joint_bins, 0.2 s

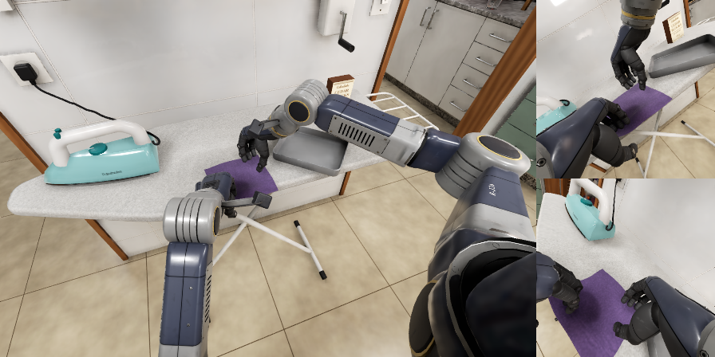R joints 48 81 -83 87 78 -58 18, 575 -154 919, -6 14 -99, 92 40 0, 36, tips 15 21 124, 21 72 125, 4 73 125, -13 73 121, -28 75 109. L joints -64 29 33 104 -21 -76 14, 486 -73 891, 19 -20 -96, -96 18 -22, 36, tips 15 -21 124, 21 -73 125, 4 -72 125, -13 -73 122, -28 -75 110. Torso joints 516. Camera 109 -28 1377, 64 -23 -73, -34 -94 0

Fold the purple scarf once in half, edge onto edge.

157 117 124 166 105 143 146 96 128 128 128 128 128 128 128 128 128 128 128 128 128 128 128 128 128 128 128 128 128 128 92 128 128 128 128 128 128 128 128 128 128 128 128 128 128 128 128
